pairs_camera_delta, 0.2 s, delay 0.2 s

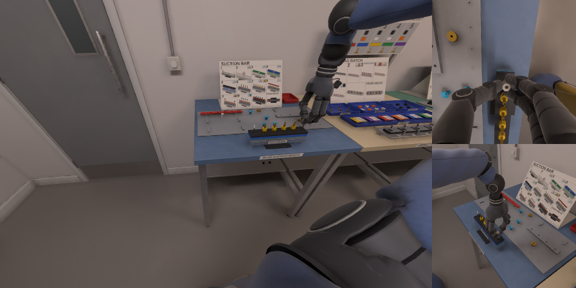R 399 -113 645, 1 78 62, 10 62 -78, 1, tips 0 -13 176, 15 11 179, -15 11 178. Base. Camera 429, 0 -78 -63

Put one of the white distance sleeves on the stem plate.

position x=+0 y=+8 z=+6 grip=-1 thumb thumb_x=+0 thumb_y=+5 thumb_z=-2 index index_x=+0 index_y=-6 index_z=-2 middle middle_x=+0 middle_y=-4 middle_z=-2 | base forward=+0 left=+0 turn_left=+0.0
